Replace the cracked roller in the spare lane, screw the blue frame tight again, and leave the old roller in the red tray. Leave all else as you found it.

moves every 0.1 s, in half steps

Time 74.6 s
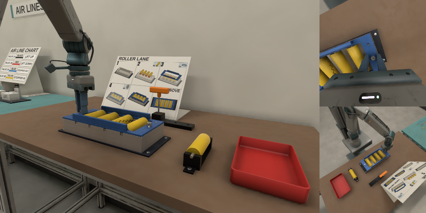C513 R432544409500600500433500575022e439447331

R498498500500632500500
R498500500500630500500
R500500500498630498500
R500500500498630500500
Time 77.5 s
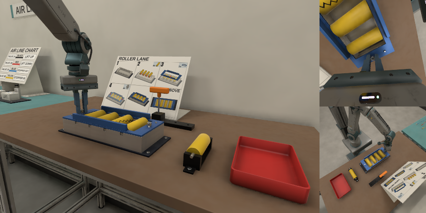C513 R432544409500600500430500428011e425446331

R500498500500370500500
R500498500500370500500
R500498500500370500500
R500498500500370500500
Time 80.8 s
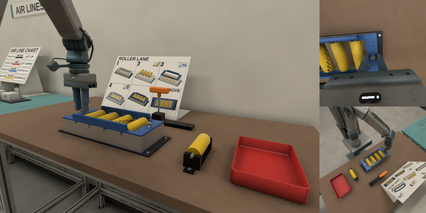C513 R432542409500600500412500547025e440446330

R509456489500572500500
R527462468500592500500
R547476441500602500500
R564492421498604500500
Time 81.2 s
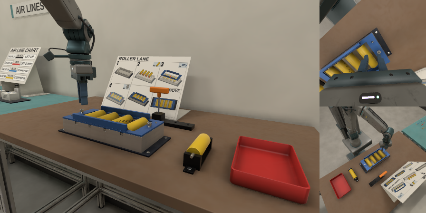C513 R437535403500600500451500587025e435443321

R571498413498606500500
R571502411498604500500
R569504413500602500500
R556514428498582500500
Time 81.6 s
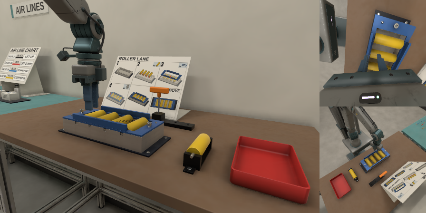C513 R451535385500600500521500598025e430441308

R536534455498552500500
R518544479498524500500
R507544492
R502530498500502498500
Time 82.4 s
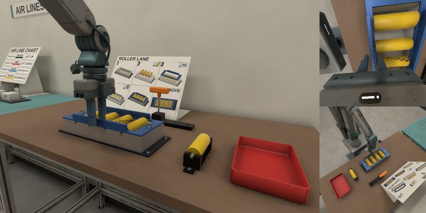C513 R456544379500600500545500589025e431441308

R500500500500500500474
hold
hold
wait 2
R500496500
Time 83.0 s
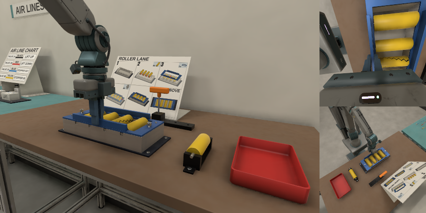C513 R456544379500600500545500589007e431441308

R500490500
R500486500
R500484500
R500484500
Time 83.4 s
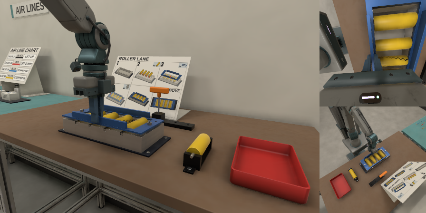C513 R456542379500600499545501589007e430441308

hold
hold
hold
R498474504
R493454509
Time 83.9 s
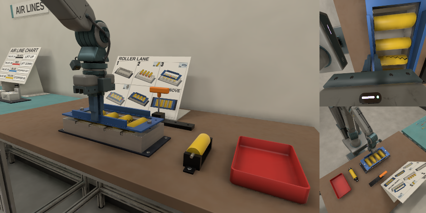C513 R456540379500600499545501589007e430441307

R472454530
R448472552
R426486572
R419494580
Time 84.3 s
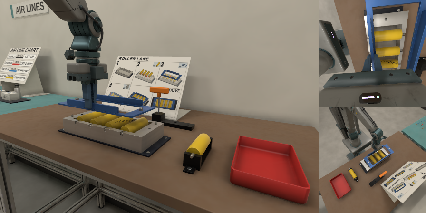C513 R447534388500600499545501589007e430441310

R417498582
R417500584
R415498582
R415498582
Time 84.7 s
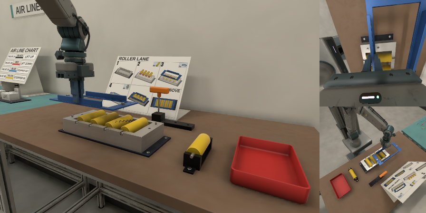C513 R430534404500600499545501589007e434444323

R417498582
R417498582
R417498582
R417498582
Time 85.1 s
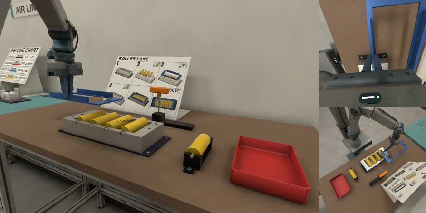C513 R413533421500600499545501589007e434450340

R417500582
R417500580
R422508576
R432518569502500500500
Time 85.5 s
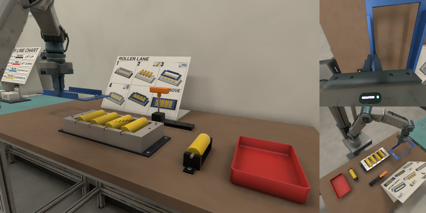C513 R397534437500600499545501589007e428460357

R452540546
R474558526
R491570507
R500568502
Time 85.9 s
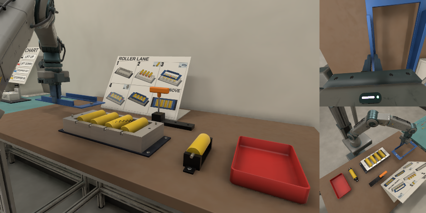C513 R390545443500600499545501589007e425468365

R502558500
R502542498
R500530498
R500522498
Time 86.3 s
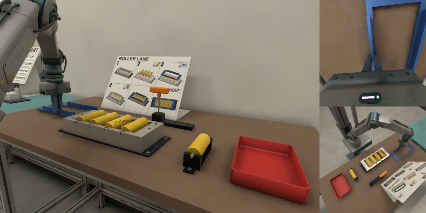C513 R390555443500600499545501589007e425470368

R500510500
hold
hold
R500498500500500500500
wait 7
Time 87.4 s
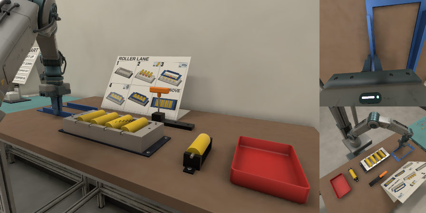C513 R390556443500600500545500589007e425470368

R500500500500500500540
hold
hold
hold
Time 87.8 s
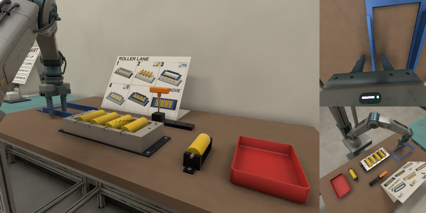C513 R390556443500600500545500589047e425470368

R500496498
R500482498
R500462498
R504436498498502500500
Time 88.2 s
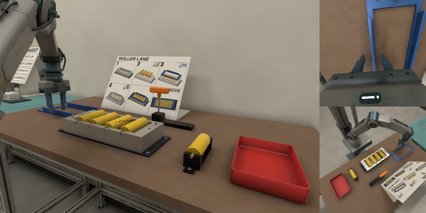C513 R390551443500600500545500589047e425469367

R517422491498508500500
R544430471500524500500
R572452452500540500500
R593474437500552500500
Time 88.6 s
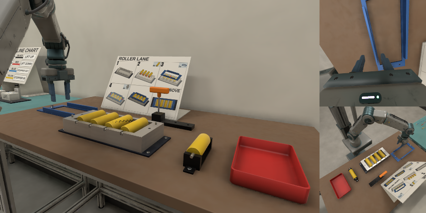C513 R400539437500600500561500579047e428461358

R600488434500556500500
R602494430500558500500
R602496430498558500500
R602496430498558500500
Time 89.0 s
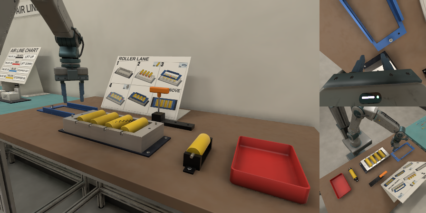C513 R420538423500600500587500549047e433451343

R604496430498558500500
R604496430500558500500
R602496432500558500500
R602496432500558500500
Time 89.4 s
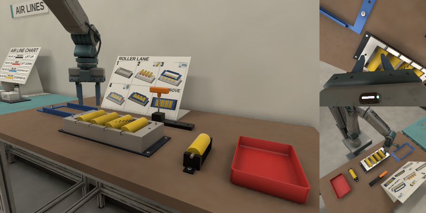C513 R441538409499600501599501510047e435446330

R602496432498558500500
R602496430498558500500
R600498432498556500500
R591506437498552498500
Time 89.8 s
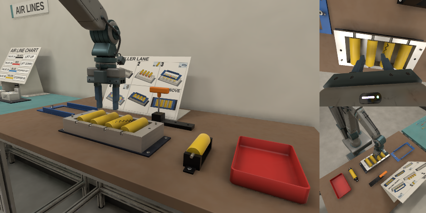C513 R461537395499600500596501471047e436443320

R578518448498544498500
R549538468500528500500
R523550484500512500500
R504552496
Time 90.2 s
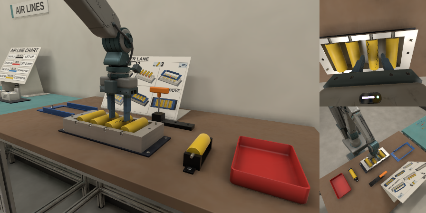C513 R470545390499600500589501455047e438443320

R500542498
R500524500
hold
hold
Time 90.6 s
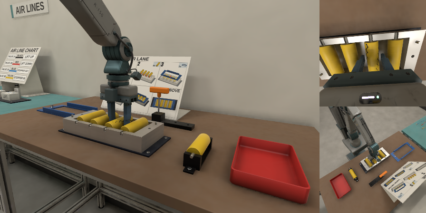C513 R470549390500600500589500455047e439444322

hold
R500500500500500500460
R500500500500500500460
R500500500500500500460
R500500500500500500490
R500496500500500500490
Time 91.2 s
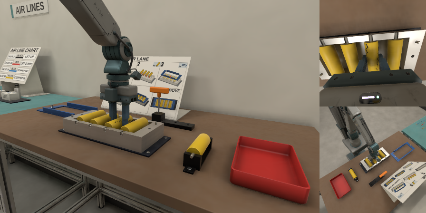C513 R470549390500600500589500455035e439444322

R500482500500500500490
R500466500
R500444500
R508432497
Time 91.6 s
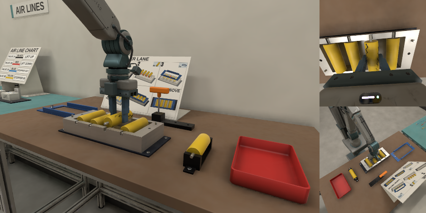C513 R470543390500600500589500455035e438443320

R533432485
R562450471
R587474461
R600492458
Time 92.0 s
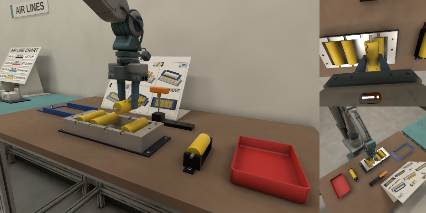C513 R480533385500600500589501455035e438442315

R604500454
R606502452
R604502452
R604502452
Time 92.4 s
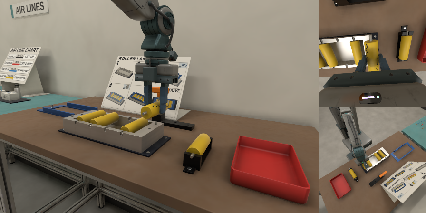C513 R501533376499600500589501455035e444444317

R604500454
R604502452
R604502454
R604504452
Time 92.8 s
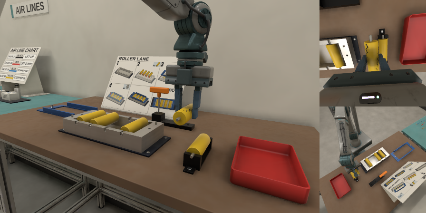C513 R522533366499600500589501455035e453447321

R604506454
R604512452
R602518454
R602522454
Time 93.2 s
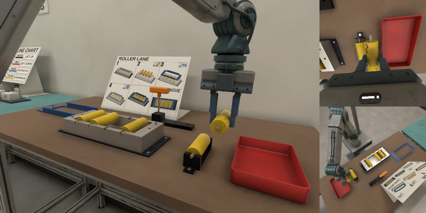C513 R542535357499600500589501455035e466452323

R598528456
R592530457
R573528468
R552520476
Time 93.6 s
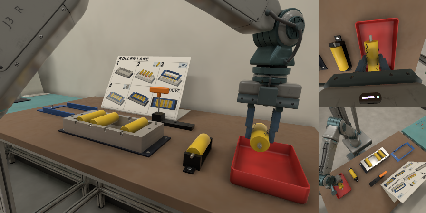C513 R560541349499600500589501455035e480461324

R525510488
hold
hold
R500498500
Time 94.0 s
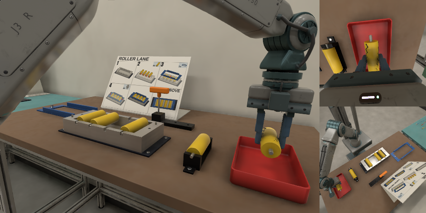C513 R564542348500600500589500455035e482462324

hold
R500504500
R500524500
R500544500
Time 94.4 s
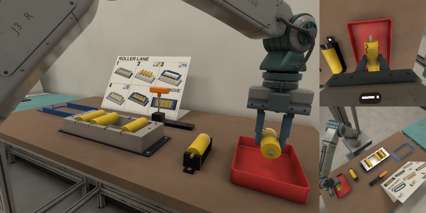C513 R564544348500600500589500455035e483463324

R500552500
R498546500
R498534500
R500524500
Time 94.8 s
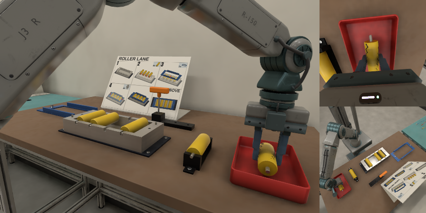C513 R564553348500600500589500455035e485465325

R500512500
hold
hold
R500502500500500500517
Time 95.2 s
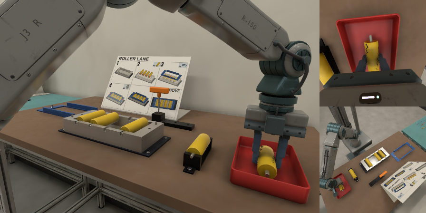C513 R564555348500600500589500455035e485465326

hold
hold
hold
R500496500
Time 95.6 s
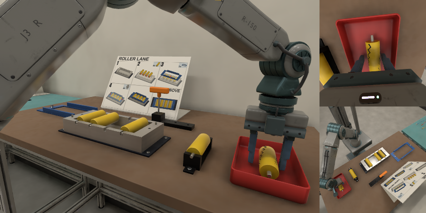C513 R564555348500600500589500455052e485465326

R500480500
R498458502
R494436504
R483430507
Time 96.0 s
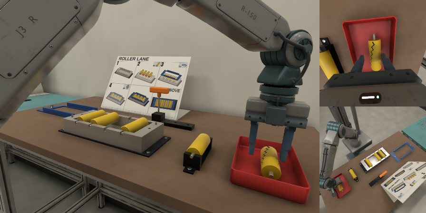C513 R563548348500600500589500455052e483463325

R453450516
R422476528
R399496538
R397502538
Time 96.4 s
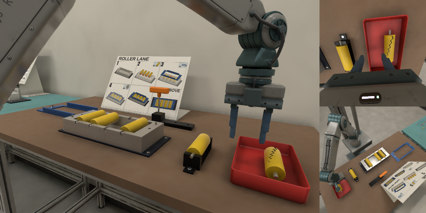C513 R550541353500600500589500455052e472456324

R397506538
R403506534
R422504528
R444502520
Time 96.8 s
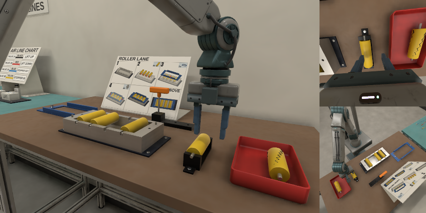C513 R531543359500600500589500455052e460449322

R471502512
hold
hold
hold
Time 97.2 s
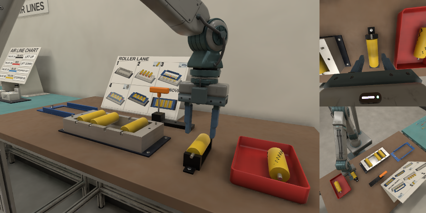C513 R527543361500600500589500455052e458448322

R500502498
R500522498
R500544496
R500552496
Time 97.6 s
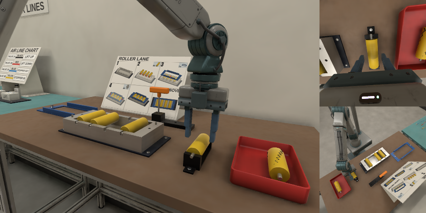C513 R527547360500600500589500455052e459449323

R500542498
R500524500
R500510500
hold
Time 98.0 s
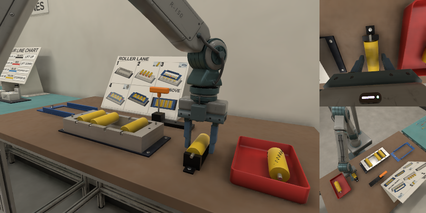C513 R528553360500600500589500455052e461450324

hold
hold
R500500500500502500460
R500500500500502500460
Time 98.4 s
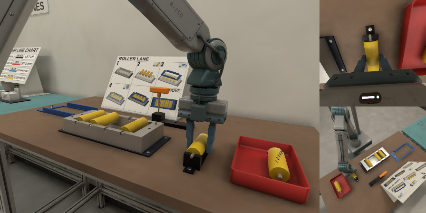C513 R527553360500600500589500454035e461450324

R500500500500500500460
hold
R500490500
R500474500
R498450502
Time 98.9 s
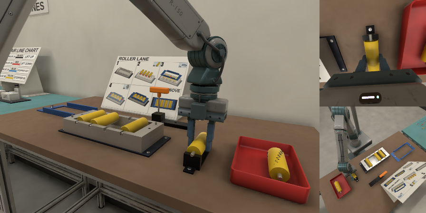C513 R527551360500600500589500455034e460450324

R496428504
R479420512
R452428526
R421450540
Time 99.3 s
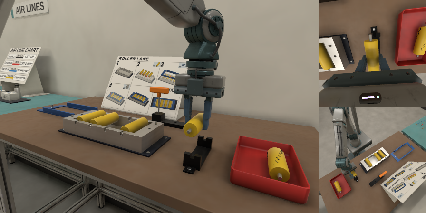C513 R523537362500600500589500455034e454447320

R402476550
R391494556
R389502559
R389502557
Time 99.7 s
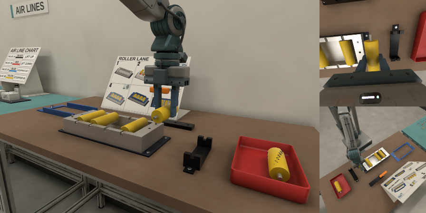C513 R503534373500600500589500455034e444443317

R389502557
R389504557
R391508556
R404514549
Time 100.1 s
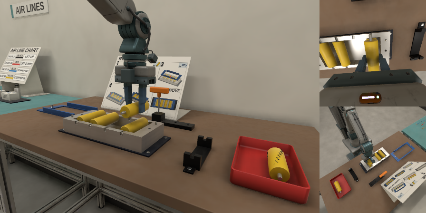C513 R481535384500600500589500455034e438442316

R425518538
R452514524
R479508510
hold
